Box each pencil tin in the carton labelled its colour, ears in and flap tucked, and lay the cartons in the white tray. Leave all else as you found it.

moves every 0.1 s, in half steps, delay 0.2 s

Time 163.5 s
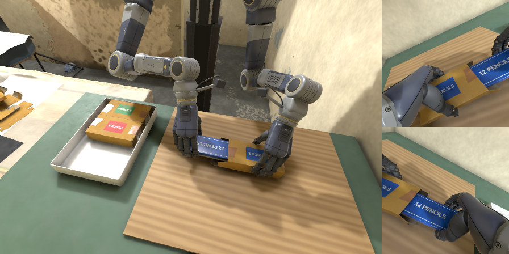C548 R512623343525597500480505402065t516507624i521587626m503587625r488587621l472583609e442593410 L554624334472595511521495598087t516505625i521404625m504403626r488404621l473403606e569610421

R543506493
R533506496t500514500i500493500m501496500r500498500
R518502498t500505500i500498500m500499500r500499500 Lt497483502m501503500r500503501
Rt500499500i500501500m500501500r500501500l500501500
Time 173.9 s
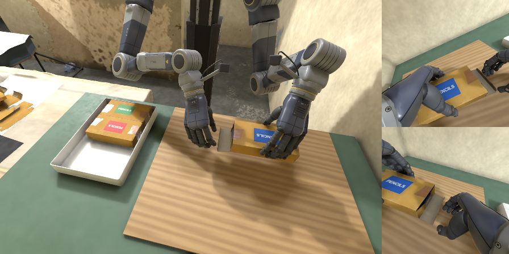C548 R520613345549587494480505402042t515518624i521575626m504575625r488576621l472578609e440597417 L554601333472595511521495598086t515505625i521404626m504403626r487404621l472399604e575604408

R506506501493502469500
R506504501493502473500
R502490500496502483500
R498474502498500496500
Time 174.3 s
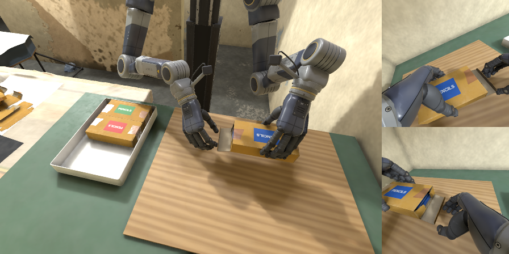C548 R521615345569572490480505402042t515518624i521575626m504575625r488576621l472578609e439604430 L554601333472595511521495598086t515505625i521404626m504403626r487404621l472399604e575604408

R500464500501500506500
R506464501503500510500
R512466497504498517500
R517468496504498523500e502458428 L500498504
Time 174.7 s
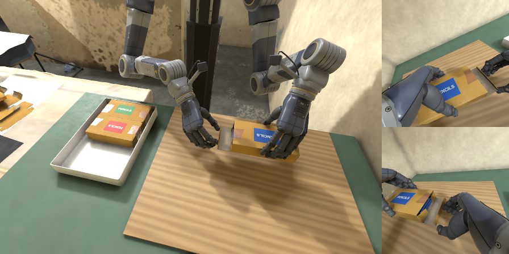C548 R522609344572569489480505402042t515518624i521575626m504575625r488576621l472578609e440603428 L554601333472595511521495598086t515505625i521404626m504403626r487404621l472399604e575604408

R519472496505498527500
R518480498505500525500
R518486498504500519500
R516490498502498514500 Lt501485502l500499499
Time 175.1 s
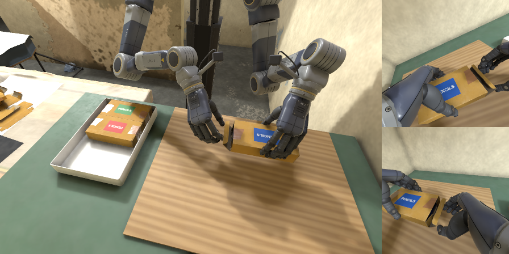C548 R525604343561579492480505402042t515518624i521575626m504575625r488576621l472578609e441596416 L554601334472595511521495598086t515505625i521404626m504403626r487404621l472399604e575604408

R516492500501498510500
R514496500501500508500
R508498501 Ll500498499
R502498502 Lr500503501l500508504
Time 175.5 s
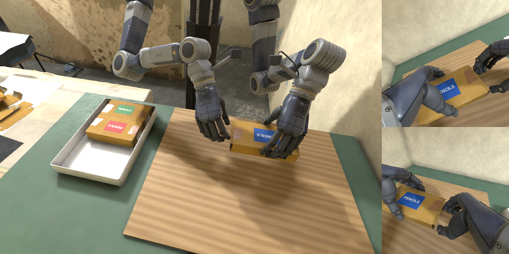C548 R529602342551586494480505402042t515518624i521575626m504575625r488576621l472578609e446590407 L554601334472595511521495598086t515505625i521404626m504403626r487404621l472398603e575604408

Ll500499500
Ri501501500
Lr500502500l500499500
Ll499500500
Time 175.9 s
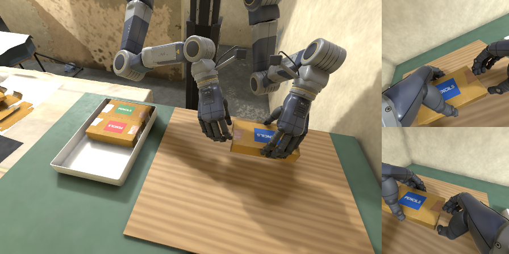C548 R530602342549587494480505402042t515518624i520575626m504575625r488576621l472578609e446589406 L554601334472595511520495598086t515505625i521404626m504403626r487404622l472402605e575604408

hold
hold
R479494508500498504500i501500500
R456490513501498506500t500499501i501501500m500501500l500501500 L494498503r501503500l501498499
R432488519501500508500t500499500e460506516 L473498503
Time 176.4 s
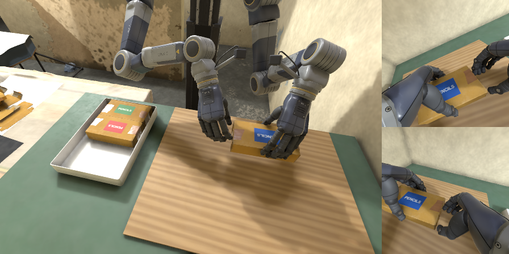C548 R530602342549587494480505402042t515518624i521575626m504575625r488576621l472578609e446589406 L554601333472595511520495598086t515505625i521404626m504403626r487404622l471399604e575604408

R417488527501500508500t500498500i500502500m500502500r500502500l500502500e451512527 L447500502
R408490534501500506500e449518541 L423502504498500500500
R404490536502498504500t500498500i499502500m500502500r500503500l500502500e450522551 L405504506
R401490537502498504500e453522557 L397504507
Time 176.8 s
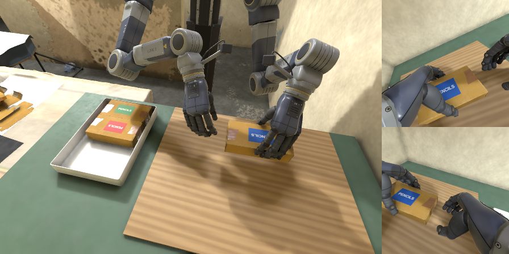C548 R513600347544590495480504402045t515517624i522577626m504577625r488577621l472579609e435592413 L546601333472595511521495598086t515505625i521404626m504403626r488404621l472397603e572605408

R401492537499500506500t501498500i500502500m500502500r500502500l500502500e457520560 L397502505498500502500
R403492538499500506500e463518562 L399502505
R401490537502500504500t500497500i500502500m500502500r500502500l500502500e469516563 L399504505
R403490538502500504500t500498500e473514561 L399504505498500500500
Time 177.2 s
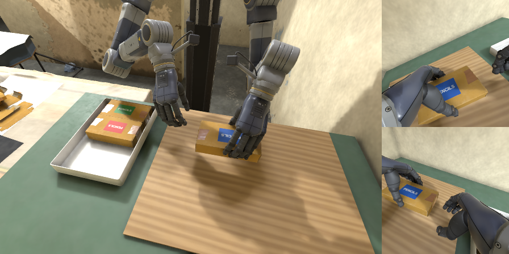C548 R494598353542591495480503402048t515516624i521578626m504578626r488579621l472581610e428596423 L527602334472595510521496598086t515505625i521404626m504403626r488404621l472397603e568605407

R403492538501500506500t500497500i500502500m500502500r500502500l500502500e477512560 L399504505
R403492538i500502500m500502500e483510559 L399504505498500502500
R403490538502500504500t500498500i500503500m500503500r500502500l500502500e486508557 L401504505
R403490538499500506500i500502500r500502500l500502500e488506551 L401504505
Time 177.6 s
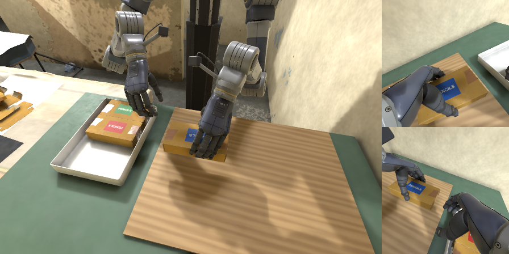C548 R470596362538592495480503402053t515513624i521581626m504581626r488581621l472583610e421601441 L501604334472596509521496598086t515505625i521404626m504403626r488404621l472397603e560603401

R404490536499500506500t500498500i500502500m500502500r500503500l500502500e489502547 L399504505498500502500
R406492536501500506500 L401504505
R403492538t500497500i500502500m500502500r500502500l500502500 L401502505496500500500
R405490538502500504500t500498500 L401502505
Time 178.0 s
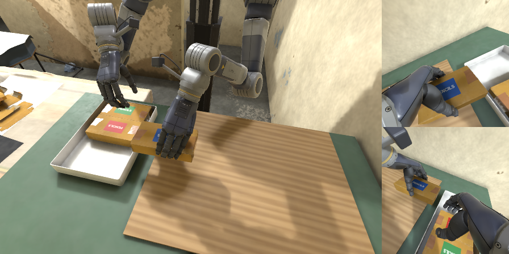C548 R448594370535594494480502402057t515511624i521583626m504583625r488584621l472586609e419602452 L478605335471595509521497598086t515505625i521404626m504403626r488404621l472397603e551598395

R405490538499500506500t500497500i500503500m500503500r500502500l500502500 L401504503498500502500
R406490536499500506500i500502500e477486530 L401504503
R406490536501500506500t500498500i500502500m500502500r500503500l500502500 L401502505498500502500
R404490536r500502500 L403502505
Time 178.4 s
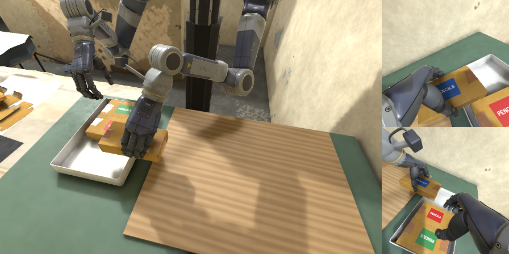C548 R426592378531595494480501402063t515508624i521586626m504586625r488586621l472589609e416600460 L456607335472596508521499598086t515505625i521404626m504403626r488404621l472397603e537591390

R406490536500500504500t500498500i500502500m500502500r500502500l500502499 L407502504498500502500
R407490538499500506500i500502500 L421502501
R409490536501500506500t500498500i500502500m500502500r500502500l500503499e472474521 L443500502
R424490530e472474519 L472498501
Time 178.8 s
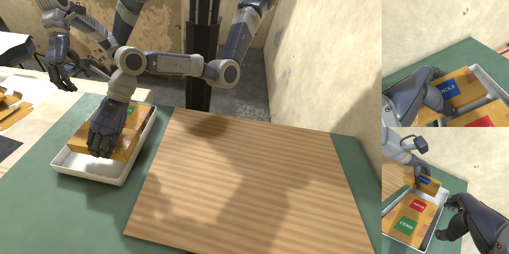C548 R406591384529596494480500402065t515507624i521587626m504587625r488588621l472588609e412598463 L436608336471596507521499598086t515505625i521404626m504403626r488404621l472397603e526583389

R445492522500500504500
R472496513 Lt500485502r499503501l500501500
hold
Ll499499500
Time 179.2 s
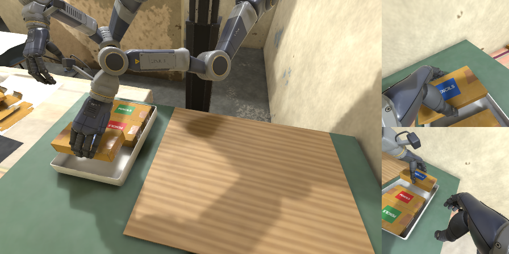C548 R388589391526597495480500402069t515505624i521589626m504589625r488590621l473590609e407593467 L428608336471596506521500598086t515505625i521404626m504403626r488404621l472397603e520578389

hold
hold
hold
hold
R506498501 L506498503
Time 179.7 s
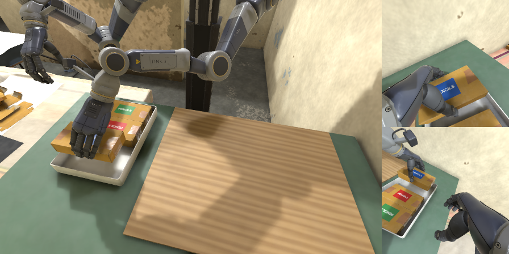C548 R388589391525597495480500402069t515505624i521589626m504589625r488590621l473590609e407593467 L428608336471595506521500598086t515505625i521404626m504403626r487404622l471396603e520578389

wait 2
R504498502
hold
L502500500
L502514500498500498500t499485502r501502500
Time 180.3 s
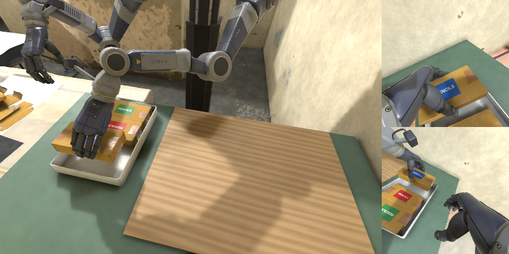C548 R388589391525597495480500402069t515505624i521589626m504589625r488590621l473590609e407593467 L428608336471595506521500598086t515505625i521404626m504403626r487404622l471396603e520578389

L502530500
L502546500
L502552500498500500500
L502550500
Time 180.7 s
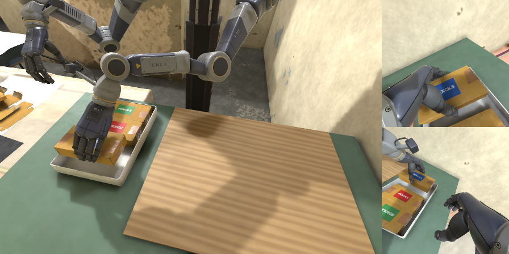C548 R388589391525597495480500402069t515505624i521589626m504589625r488590621l473590609e407593467 L428613336472596506521500598086t515505625i521404626m504403626r488403622l471396603e520579390

L502544502
L504534502
L504522502500500500500t500489502i500509501m500502500
L502510502t500496501i500503501m500501500r500501500
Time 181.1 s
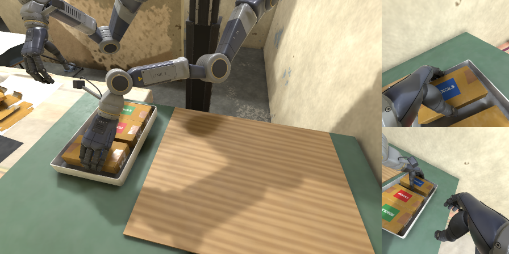C548 R388589391525597495480500402069t515505624i521589626m504589625r488590621l473590609e407593467 L428624335473596505521501598086t515505625i521404626m504403626r488403622l471396603e520581392

Lt500501500i500499500m500499500r500499500
Lt500501500i500498500m500497500r500497500
Lt500502500i500497500m500496500r500496500
Lt500502499i500497500m500496500r500496500
